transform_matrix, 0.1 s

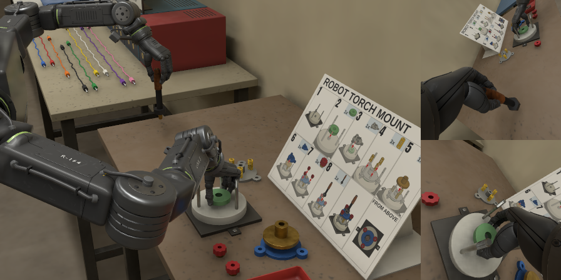R 525 -60 49, -1 0 -100, 79 61 -1, 48, tips 13 7 105, 20 68 106, 5 68 105, -8 35 47, -18 35 43. L 463 360 190, 0 0 -100, -76 65 0, 15, tips 12 -24 105, 18 -52 106, 3 -50 105, -10 -45 102, -23 -46 92. Base. Camera 260 -1041 715, 22 86 -46, 97 -25 -2
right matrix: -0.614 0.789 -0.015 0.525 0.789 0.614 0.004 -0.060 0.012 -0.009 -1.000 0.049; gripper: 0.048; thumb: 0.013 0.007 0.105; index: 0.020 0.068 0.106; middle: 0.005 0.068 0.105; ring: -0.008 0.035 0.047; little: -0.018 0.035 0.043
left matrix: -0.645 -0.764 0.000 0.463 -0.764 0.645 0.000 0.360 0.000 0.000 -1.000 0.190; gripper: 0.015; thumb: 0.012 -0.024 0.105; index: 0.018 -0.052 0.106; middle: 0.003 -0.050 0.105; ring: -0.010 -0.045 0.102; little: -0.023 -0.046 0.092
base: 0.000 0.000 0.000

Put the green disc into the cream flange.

right matrix: -0.614 0.789 -0.014 0.525 0.789 0.615 0.004 -0.060 0.012 -0.009 -1.000 0.046; gripper: 0.034; thumb: 0.015 0.029 0.102; index: 0.019 0.058 0.104; middle: 0.005 0.057 0.103
left matrix: -0.645 -0.764 0.000 0.463 -0.764 0.645 0.001 0.360 -0.001 0.000 -1.000 0.190; gripper: 0.000; thumb: 0.013 -0.039 0.101; index: 0.017 -0.039 0.101; middle: 0.003 -0.048 0.104
